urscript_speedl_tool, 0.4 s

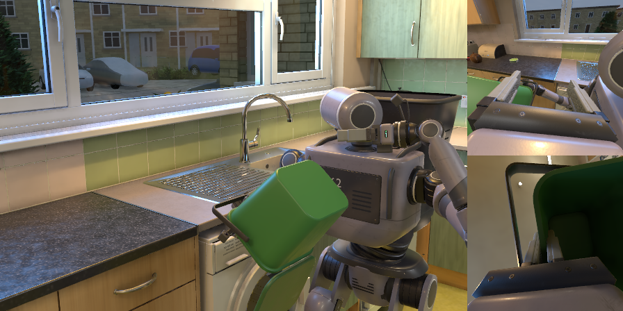R 49 385 1239, 16 -64 -76, 54 70 -48, 14. L 295 243 1320, -91 10 41, 42 20 88, 94. Camera 586, 0 21 98, 100 1 0

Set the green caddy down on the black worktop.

speedl(in_tool([0.011, 0.010, 0.023, -0.10, -0.06, 0.02]), a=5) # right
rq_move(255) # right
speedl(in_tool([0.000, 0.000, 0.000, 0.00, 0.00, 0.00]), a=5) # left
rq_move(0) # left
